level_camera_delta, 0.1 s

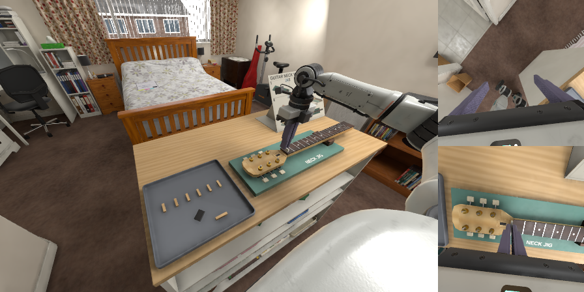R 264 375 480, 0 100 0, 89 0 47, 4. L -470 265 51, 0 100 0, 17 0 99, 128. Base. Camera 467, 0 62 78, 100 0 0

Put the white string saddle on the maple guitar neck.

R499505500500499500496 L500500500
